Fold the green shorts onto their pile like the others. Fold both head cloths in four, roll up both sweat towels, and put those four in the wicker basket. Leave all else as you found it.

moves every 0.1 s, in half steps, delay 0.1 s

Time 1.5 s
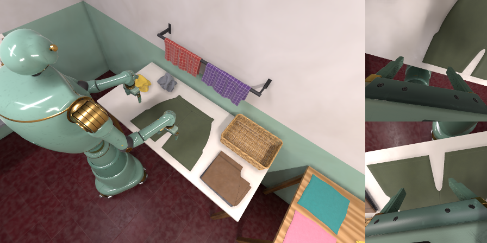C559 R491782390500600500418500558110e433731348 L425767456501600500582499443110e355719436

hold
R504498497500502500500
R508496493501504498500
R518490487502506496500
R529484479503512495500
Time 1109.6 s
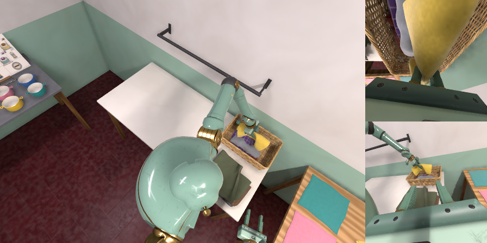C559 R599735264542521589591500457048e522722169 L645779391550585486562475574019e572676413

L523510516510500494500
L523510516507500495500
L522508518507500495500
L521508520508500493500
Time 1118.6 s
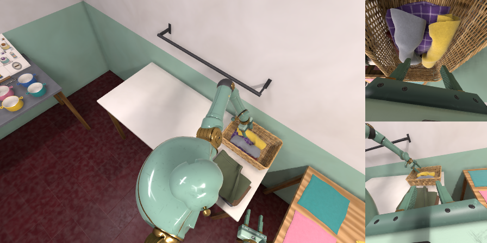C559 R599735264542520589591500458048e522723169 L637785399547585477564485576077e566680415

L475482496
L479486498496500500500
L481490497496500500500
L487492498
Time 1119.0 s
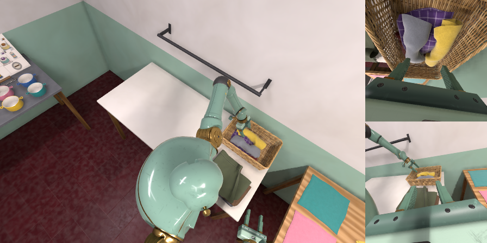C559 R599735264542520589591500458048e522723169 L632782398547585474564488576079e560678417

L494494499497500501500
hold
hold
hold
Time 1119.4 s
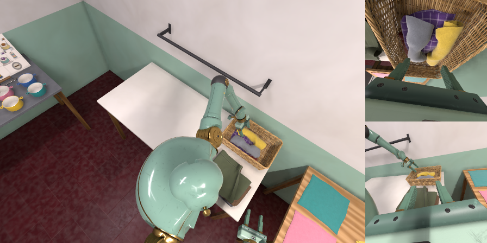C559 R599735264542520589591500457048e522723169 L631781398546584473564490576079e559678417

L498500499
hold
L495498502
L492496503498502499500
L486494506496502498500
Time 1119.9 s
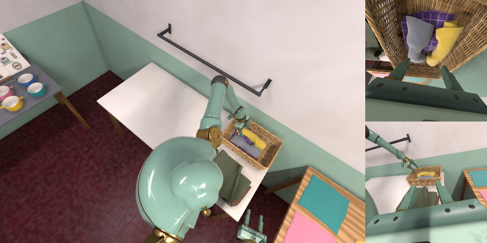C559 R599735264542521589591500457048e522723169 L630781398546584473564490576079e558678417

L478492509496500496500
L469490509492500494500
L464490509489500495500
L461488510491500495500
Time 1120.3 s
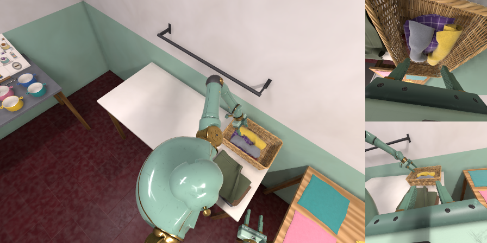C559 R599735264542520589591500458048e522723169 L625779400549582469564491576079e551679419

L460488509492502494500
L460488509490502493500
L460488509490500493500
L461488507490500493500
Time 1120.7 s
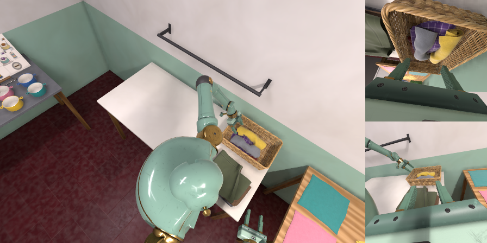C559 R599735264542520589591500458048e522723169 L617777402552577464564493576079e537682419

L460486504489502495500
L460486504491502495500
L461488507494500495500
L460488504496500496500
